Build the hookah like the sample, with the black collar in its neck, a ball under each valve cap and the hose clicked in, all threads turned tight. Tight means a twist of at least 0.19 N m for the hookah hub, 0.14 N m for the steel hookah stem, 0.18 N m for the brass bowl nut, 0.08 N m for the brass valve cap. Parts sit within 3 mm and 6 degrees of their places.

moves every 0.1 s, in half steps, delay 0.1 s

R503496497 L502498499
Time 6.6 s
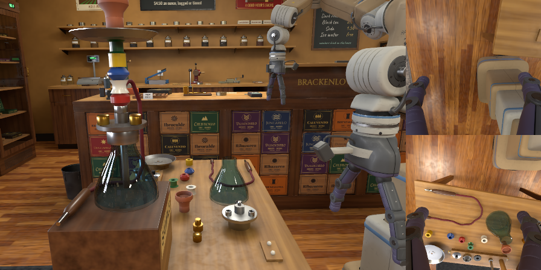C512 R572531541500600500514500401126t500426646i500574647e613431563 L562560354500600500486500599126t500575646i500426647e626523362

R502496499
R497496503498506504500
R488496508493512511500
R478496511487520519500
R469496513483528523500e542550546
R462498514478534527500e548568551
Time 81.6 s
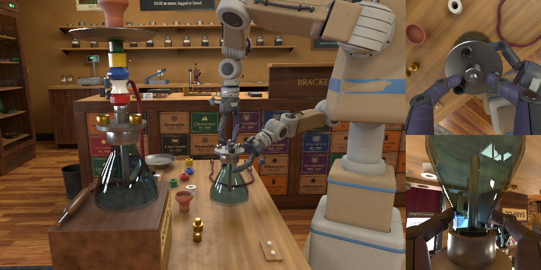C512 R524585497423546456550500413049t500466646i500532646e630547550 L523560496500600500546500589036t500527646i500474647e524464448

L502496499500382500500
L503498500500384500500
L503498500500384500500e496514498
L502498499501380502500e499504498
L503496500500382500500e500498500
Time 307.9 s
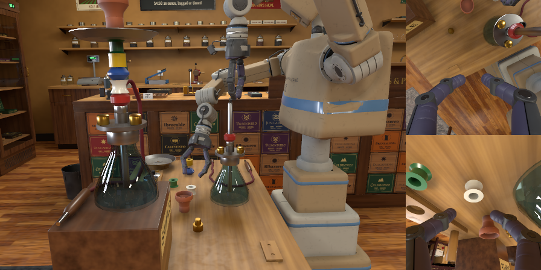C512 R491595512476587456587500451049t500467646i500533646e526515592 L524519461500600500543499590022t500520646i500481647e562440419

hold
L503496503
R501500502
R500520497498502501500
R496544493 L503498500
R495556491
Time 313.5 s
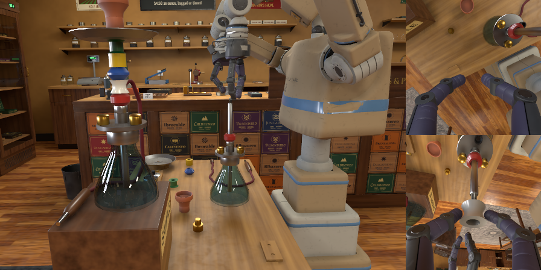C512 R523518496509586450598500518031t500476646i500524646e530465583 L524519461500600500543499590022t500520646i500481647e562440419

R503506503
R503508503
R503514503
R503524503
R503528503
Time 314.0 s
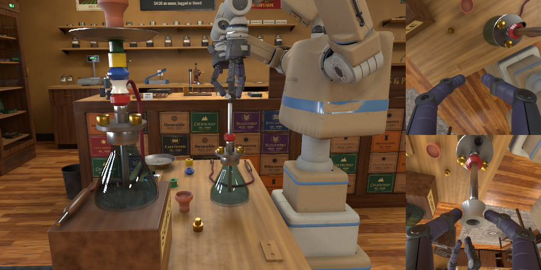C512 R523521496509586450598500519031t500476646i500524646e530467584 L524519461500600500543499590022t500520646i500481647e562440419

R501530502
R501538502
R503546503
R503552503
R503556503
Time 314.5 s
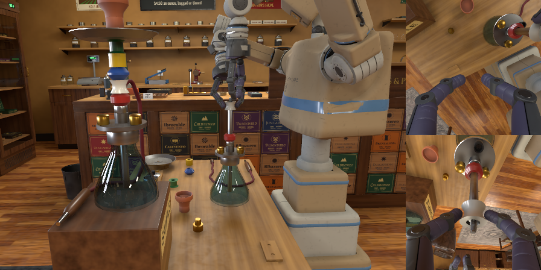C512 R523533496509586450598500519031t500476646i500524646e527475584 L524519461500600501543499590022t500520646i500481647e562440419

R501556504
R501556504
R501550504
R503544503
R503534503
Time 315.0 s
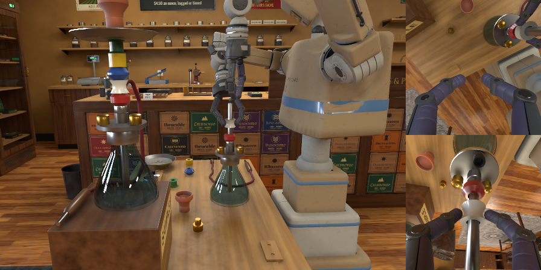C512 R523547496510586450598500519031t500476646i500524646e524484584 L524519461500600501543499590022t500520646i500481647e562440419

R502522506
R501510504
hold
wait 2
Rt500507498i500490497
R503498503t500500499i500499500
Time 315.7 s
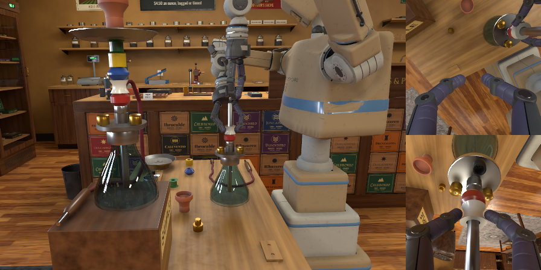C512 R523550496509586450598500518031t500476646i500524646e524486585 L524519461500600501543499590022t500520646i500481647e562440419

Rt500498500i500502500
Rt500496500i500504500
Rt500494500i500506500
Rt500494500i500506500
Ri500504500
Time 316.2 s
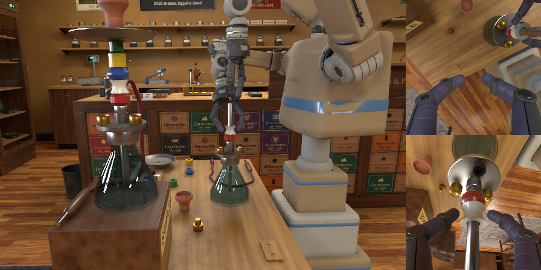C512 R523550496509586450598500518044t500469646i500530647e524486585 L524519461500600500543499590022t500520646i500481647e562440419

Rt500499500
hold
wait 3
R496490527t500495500i500504500
R491486555500504500500
R482494584500518500500t500496500e509498579
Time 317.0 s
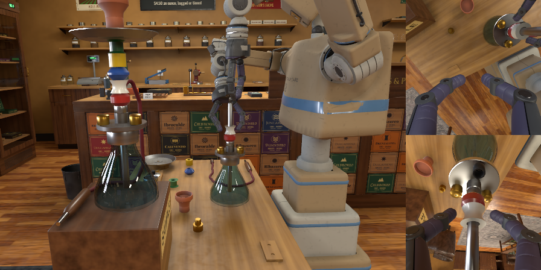C512 R523549499509586450598500518051t500466646i500533647e524486586 L524519461500600501543499590022t500520646i500481647e562440419

R474512599502532499500e514508593
R463534605500546497500
R456554606500556497500
R454568600500560497500
R453572593502558499500
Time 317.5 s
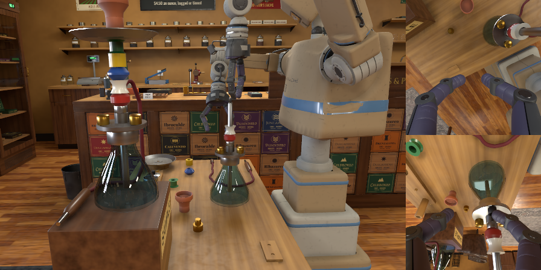C512 R512559527490586451597498476055t500463646i500535646e530493614 L524518461500600501543499590022t500520646i500481647e562440419

R452578588501556502500
R452582586501554502500
R451582584501554502500
R451582581501554502500e526542530
R453580577503552503500
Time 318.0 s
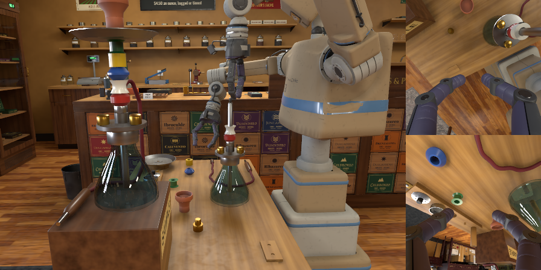C512 R498581550468587462574498433055t500463646i500535646e537507626 L524518462500600500543500590022t500520646i500481647e562440419

R457574570503548503500
R466560555501540502500
R477540538501528502500
R487520519501514502500
R497504505
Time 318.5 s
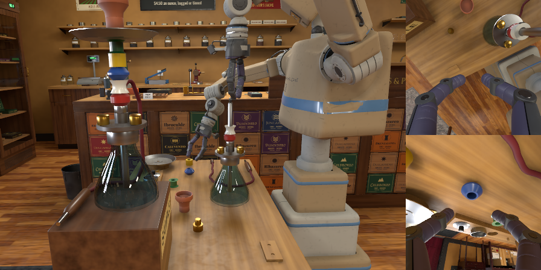C512 R490595563458587474552500414055t500463646i500535646e540513628 L524518462500600500543500590022t500520646i500481647e562440419

hold
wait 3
R500496497
R500494494
hold
hold
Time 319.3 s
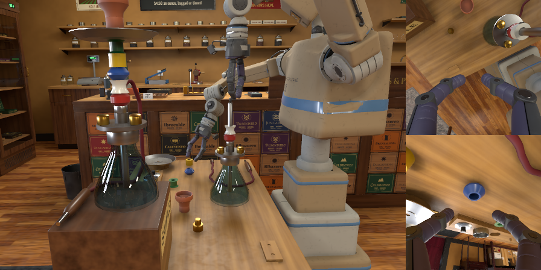C512 R489595562457587474551500414055t500463646i500535646e540514628 L524518462500600500543500590022t500520646i500481647e562440419

R503498500
hold
R499510498
R495532497
R492552494498502501500
R492558494
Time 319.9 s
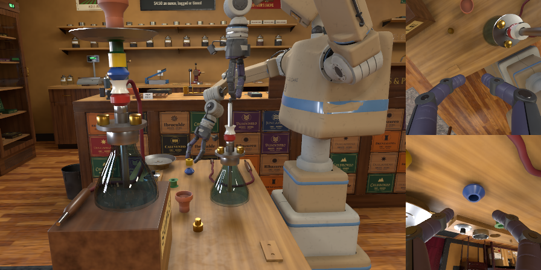C512 R488599562457587475551500414055t500463646i500535646e540518626 L524518462500600500543500590022t500520646i500481647e562440419

R493550495
R495536497
R497522497
R500508497
hold
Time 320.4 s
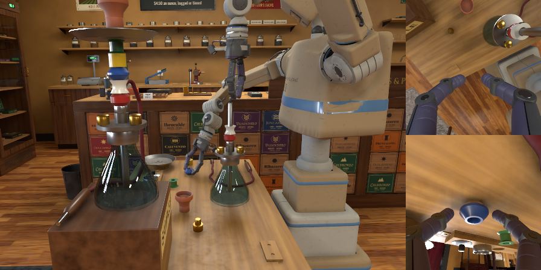C512 R486610561457586474551500414055t500463646i500535646e540523623 L524518462500600500543500590022t500520646i500481647e562440419

hold
hold
hold
R503498500
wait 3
Rt500512500i500488500
hold
Rt500512500i500488500
Rt500502500i500496499
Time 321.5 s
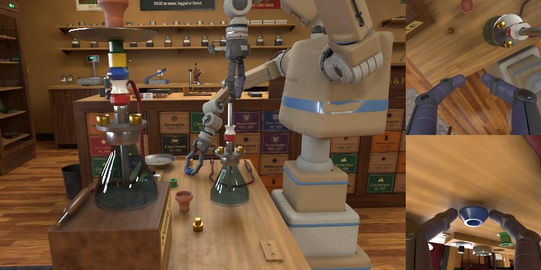C512 R487610561457586474551500414040t500472646i500529647e540523623 L524518462500600500543500590022t500520646i500481647e562440419

Rt500506498i500488496
Rt500511496i500481493
Rt500512496i500481494
Rt500515496i500480494
R503480497500498500500t500514496
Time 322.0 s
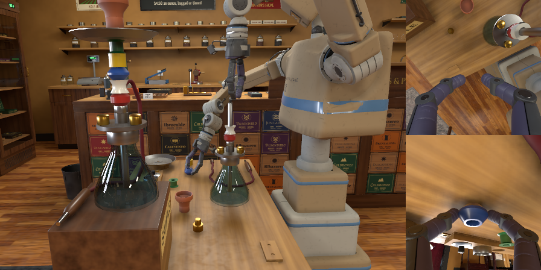C512 R487610561457586474551500414038t500472646i500527646e540523623 L524518462500600500543500590022t500520646i500481647e562440419

R505452496500494500500
R508418485501484502500e488450510
R518392469500470500500
R526376454502460499500
R531376444502458499500
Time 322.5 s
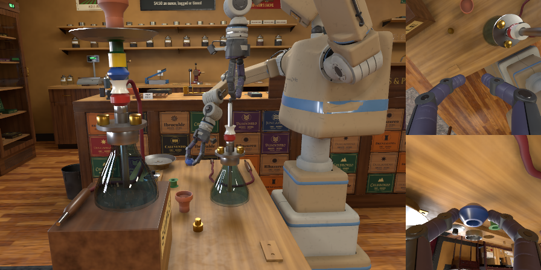C512 R488596558459586470560500420038t500472646i500527646e539514626 L524518462500600500543500590022t500520646i500481647e562440419

R533378440502460499500
R536378435500460500500
R538382434500460500500e476426465
R540380429502460499500
R541384428500462497500
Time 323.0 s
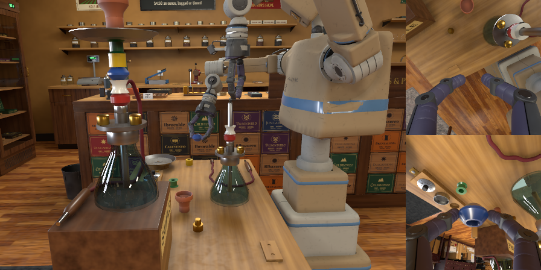C512 R498562541474586457586501449038t500472646i500527646e533493620 L524518462500600500543500590022t500520646i500481647e561439419

R543386424499462498500
R545390423499462498500
R546388419500460500500
R548396417502460499500
R551400412499458498500e501432421
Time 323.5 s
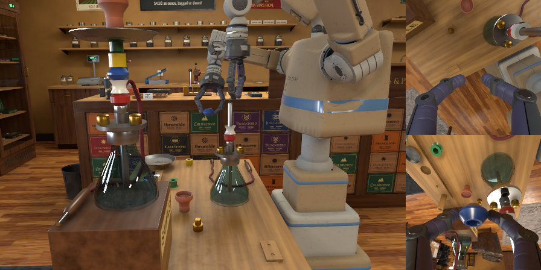C512 R509534521490587451598501481038t500472646i500527646e529475605 L524519461500600500543500590022t500520646i500481647e561439419

R551414409499458498500
R554424406500460500500
R548450417500466500500
R536482440498476501500
R520502468497486500500
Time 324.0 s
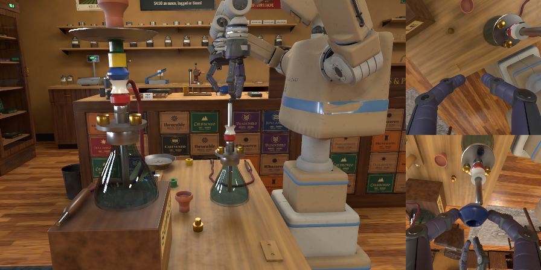C512 R522516499507587451599500514038t500472646i500527646e531464584 L524518461500600500543499590022t500520646i500481647e562440419

R509504489
hold
hold
hold
hold
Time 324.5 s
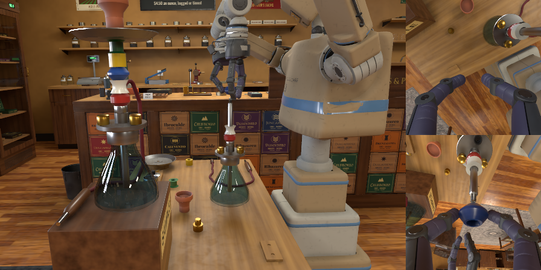C512 R524517496509587451598500518038t500472646i500527646e531464583 L524519461500600500543499590022t500520646i500481647e562440419

hold
R503498503
hold
R503498503
R503498503
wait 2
R503500503
R501504504
R501506504
R501508502
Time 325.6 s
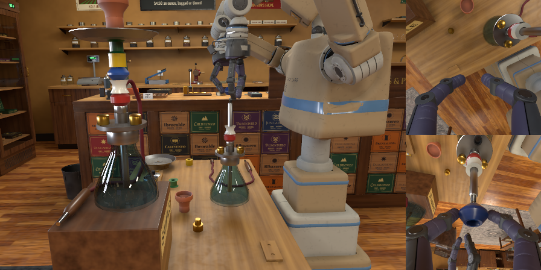C512 R523518496509587451598500518038t500472646i500527646e531465584 L524519461500600500543499590022t500520646i500481647e562440419

R501514502
R503524500
R503528503
R503530503
R503536503
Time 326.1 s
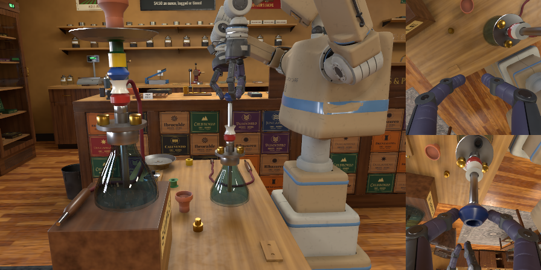C512 R523524496509587451598500518038t500472646i500527646e529469584 L524519461500600500543499590022t500520646i500481647e562440419

R503546503
R503552503
R503554503
R503548503
R503544503
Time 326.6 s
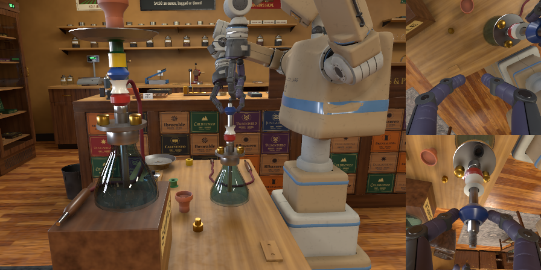C512 R523536496510587451598500518038t500472646i500527646e526476584 L524519461500600501543499590022t500520646i500481647e562440419

R501534504
R501522504
R503510503
R503502503
hold
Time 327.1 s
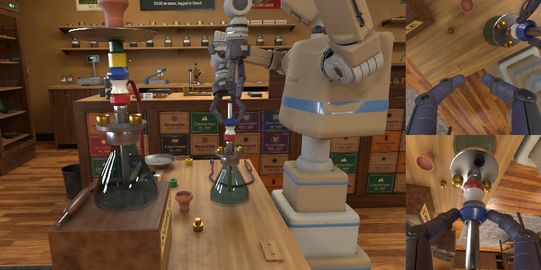C512 R523544496509586451598500518038t500472646i500527646e525481585 L524519461500600501543499590022t500520646i500481647e562440419

hold
Rt500507498i500490498
Rt500499500i500499500
Rt500498500i500502500
Rt500496500i500504500
Rt500494500i500506500
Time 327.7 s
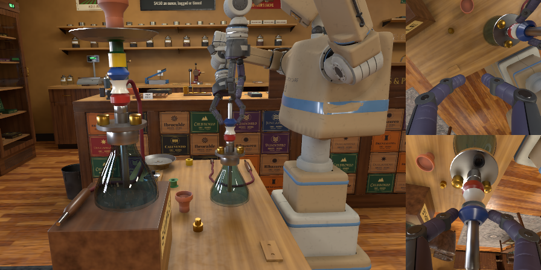C512 R523544496509587451598500518042t500470646i500529647e525481585 L524519461500600500543499590022t500520646i500481647e562440419

hold
hold
Rt500499500
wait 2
R496492527
R491486555500502500500
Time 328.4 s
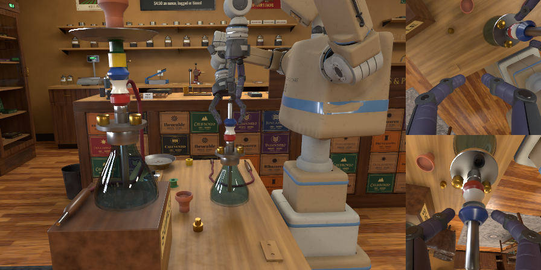C512 R523544497509587451598500518052t500465646i500534647e525481586 L524519461500600500543499590022t500520646i500481647e562440419

R483490585500514500500
R478504603500530500500e515508600
R471522611499544498500e522520610
R467538615500554497500
R464552612502556496500
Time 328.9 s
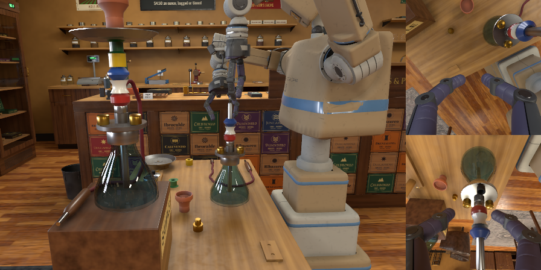C512 R517546520498586449600499494052t500465646i500534647e530485612 L524519461500600501543499590022t500520646i500481647e562440419

R463558611502556499500
R463564608502554499500
R463566605502554499500
R465568601502554499500
R462568601501554502500e543536550
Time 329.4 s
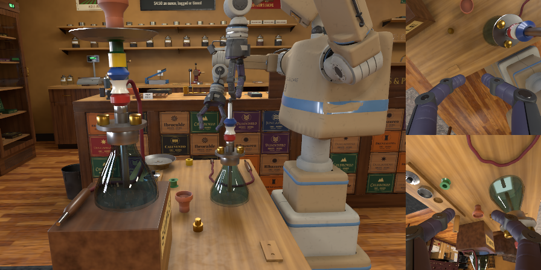C512 R506562549476587456585497448052t500465646i500534647e540496631 L524518462500600500543499590022t500520646i500481647e562440419

R462570601501554502500
R464568596501552502500
R465572598504554502500
R464570596503554503500
R464566591503552503500
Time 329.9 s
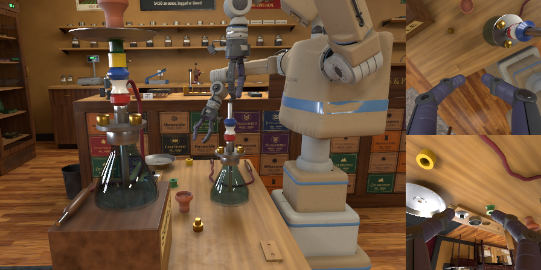C512 R495581576458587474551499414052t500465646i500534647e550506641 L524518462500600500543500590022t500520646i500481647e562440419

R468562585503546503500
R473550567501538502500
R482534547500528503500
R490514522
R498502507501504502500e495496497
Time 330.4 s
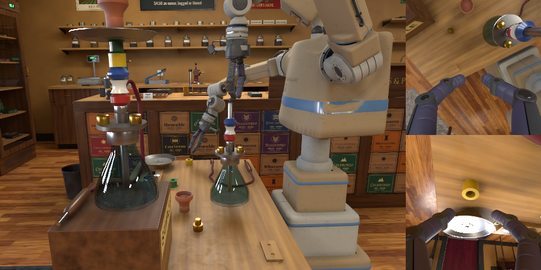C512 R488595594451587490519500402052t500465646i500534647e554511642 L524518462500600500543500590022t500520646i500481647e562440419

hold
hold
R499520493i500499500
R494544490t500504499i500493499
R491556489t500501500i500499500
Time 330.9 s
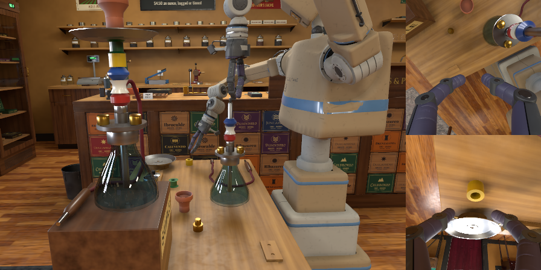C512 R487598594451587491519500402052t500465646i500534647e552513640 L524518462500600500543500590022t500520646i500481647e562440419

R490552495t500505500i500493499
R493540498t500499501i500502501
R496528498
R499514498
Ri500502500
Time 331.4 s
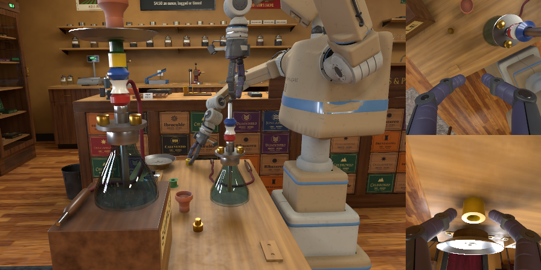C512 R485610593451587491519500402048t500467646i500532647e550519637 L524518462500600500543500590022t500520646i500481647e562440419

hold
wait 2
R500496497500502500500
R500494494
hold
hold
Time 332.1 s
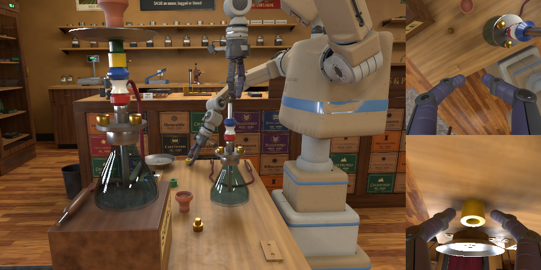C512 R485610592451587491518500402050t500466646i500533647e550519636 L524518462500600500543500590022t500520646i500481647e562440419

hold
Rt500512500i500488500
hold
Rt500513500i500488500
Rt500503499i500497499
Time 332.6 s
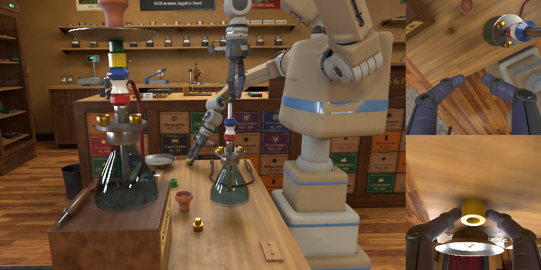C512 R485610592451587491518500402030t500477647i500524647e550519636 L524518462500600500543500590022t500520646i500481647e562440419

Rt500507498i500490497
Rt500511495i500483493
Rt500513495i500480493
Rt500514495i500480493
hold
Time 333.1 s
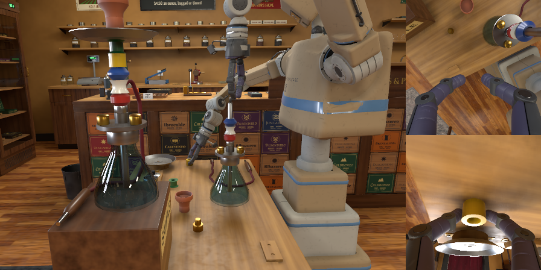C512 R485610592451587491518500402027t500479646i500522646e550519636 L524518462500600500543500590022t500520646i500481647e562440419

Rt500513496
R503482497500498500500
R505456493500494500500
R509428479500484500500
R515406459500470500500
R523394441500460500500e492448506
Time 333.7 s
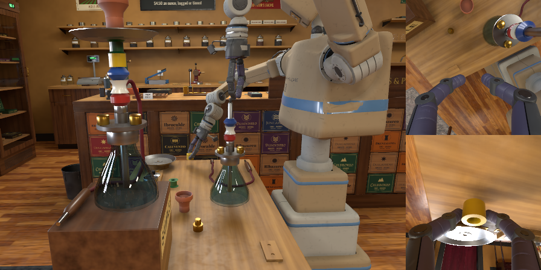C512 R486600589452587487526500403027t500479646i500522646e551515638 L524518462500600500543500590022t500520646i500481647e562440419

R527392430500458500500e486442502
R530396422502456499500
R532402415502458499500
R534404411500458500500
R534408411500460500500
